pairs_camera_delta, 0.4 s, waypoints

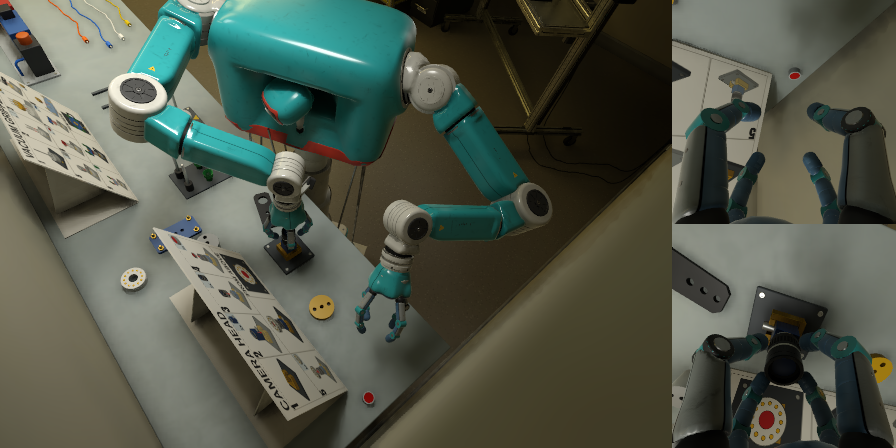R -114 23 972, -8 55 83, 21 82 -53, 43, tips 0 -28 123, 28 0 123, 0 28 123, -29 0 123. L 82 197 792, -22 94 27, 83 4 55, 60, tips 0 37 123, 37 0 123, 0 -37 123, -37 0 123. Base. Camera 920, 8 -55 -83

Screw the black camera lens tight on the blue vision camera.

R: position x=+0 y=+0 z=+1 rotation rx=+1.8 ry=-12.4 rz=-18.7 grip=-17 thumb thumb_x=+0 thumb_y=+9 thumb_z=-3 index index_x=-12 index_y=+0 index_z=-4 middle middle_x=+0 middle_y=-12 middle_z=-4 ring ring_x=+12 ring_y=+0 ring_z=-4 | L: rotation rx=+0.0 ry=+0.1 rz=+0.0 index index_x=+0 index_y=+0 index_z=+0 middle middle_x=+0 middle_y=+0 middle_z=+0 ring ring_x=+0 ring_y=+0 ring_z=+0 | base forward=+0 left=+0 turn_left=+0.0
